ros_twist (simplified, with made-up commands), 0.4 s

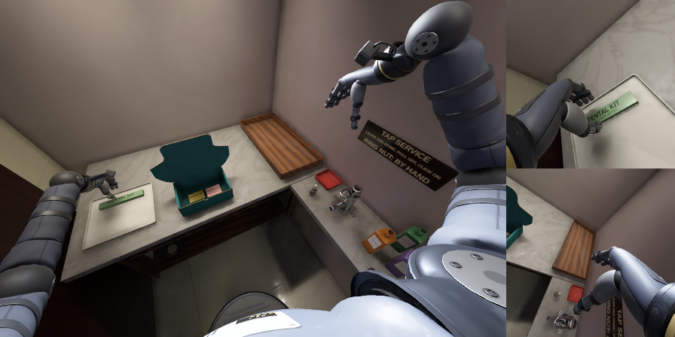R 480 -378 1243, 0 0 -100, 100 0 0, 96, tips 15 -12 123, 21 106 124, 4 106 125, -13 107 122, -28 104 102. L 696 450 878, -1 0 -100, -99 -17 1, 48, tips 15 -15 124, 21 -78 126, 4 -78 125, -13 -79 122, -27 -81 110. Base. Camera 127 -22 1490, 65 -18 -74, -27 -96 0

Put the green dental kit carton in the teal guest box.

right_twist: {linear: {x: 0.000, y: 0.000, z: 0.000}, angular: {x: 0.00, y: 0.00, z: 0.00}}
right_gripper: {position: 0.096}
right_thumb: {thumb_x: 0.000, thumb_y: 0.000, thumb_z: 0.000}
right_index: {index_x: 0.000, index_y: 0.000, index_z: 0.000}
right_middle: {middle_x: 0.000, middle_y: 0.000, middle_z: 0.000}
right_ring: {ring_x: 0.000, ring_y: 0.000, ring_z: 0.000}
right_little: {little_x: 0.000, little_y: 0.000, little_z: 0.000}
left_twist: {linear: {x: 0.002, y: 0.000, z: -0.035}, angular: {x: 0.00, y: 0.00, z: 0.00}}
left_gripper: {position: 0.046}
left_thumb: {thumb_x: 0.001, thumb_y: -0.006, thumb_z: 0.000}
left_index: {index_x: 0.000, index_y: 0.007, index_z: 0.000}
left_middle: {middle_x: 0.000, middle_y: 0.006, middle_z: 0.000}
left_ring: {ring_x: 0.000, ring_y: 0.005, ring_z: 0.000}
left_little: {little_x: 0.000, little_y: 0.002, little_z: 0.000}
cmd_vel: {linear: {x: 0.000, y: 0.000}, angular: {z: 0.000}}
